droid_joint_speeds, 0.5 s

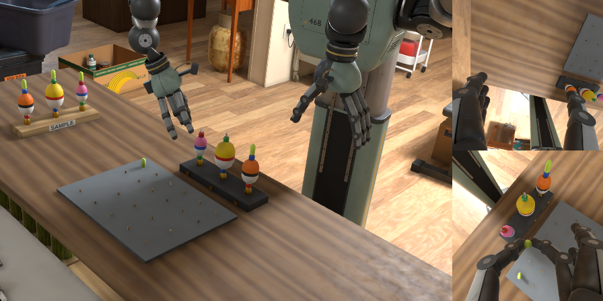R joints 104 60 -116 108 -64 30 110, 438 -240 193, -24 43 -87, 87 49 1, 7, tips 0 -13 145, 23 78 145, 0 12 147, -23 79 144. L joints 132 31 -125 104 -71 32 -113, 527 189 346, 0 0 -100, 0 -100 0, 126, tips 0 76 145, 23 -74 147, 0 -74 147, -23 -74 147. Torso joints 799. Base. Camera 1560 603 844, -75 -47 -46, -57 82 8

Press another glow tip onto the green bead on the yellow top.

[-0.05, -0.11, 0.12, 0.36, 0.15, -0.16, 0.44, 1.00, 0.000, 0.000, 0.000, 0.000, 0.000, 0.000, 0.000, 0.000, 0.000, 0.000, -0.002, 0.002, -0.01, 0.00, 0.00, 0.00, 0.00, -0.01, 0.00, 0.00, 0.000, 0.000, 0.000, 0.000, 0.000, 0.000, 0.000, 0.000, 0.000, 0.000, 0.000, 0.000, 0.003, 0.000, 0.000, 0.000]
